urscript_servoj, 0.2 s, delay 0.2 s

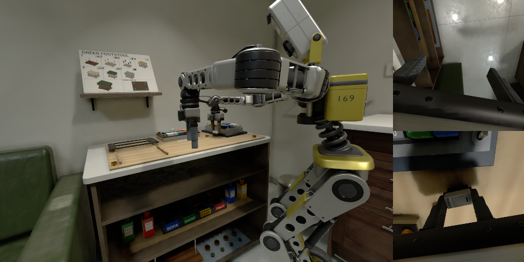R joints 77 28 -74 65 -105 94 142, 561 -196 855, 0 0 -100, -96 29 0, 43. L joints 101 74 -97 107 -86 92 -107, 403 364 926, 0 0 -100, -65 76 0, 110. Torso joints 354. Base. Camera 68 889 1075, 51 -84 -18, -86 -51 -4
servoj([1.3381, 0.4913, -1.2911, 1.1395, -1.8249, 1.6376, 2.4743]) # right
rq_move(156) # right
servoj([1.7558, 1.2901, -1.6973, 1.8627, -1.5069, 1.6059, -1.8620]) # left
rq_move(0) # left
set_torso([0.354])
set_base([0.000, 0.000, 0.0000])

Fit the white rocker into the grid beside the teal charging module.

servoj([1.4273, 0.5506, -1.2868, 1.1830, -1.7638, 1.7185, 1.9674]) # right
rq_move(179) # right
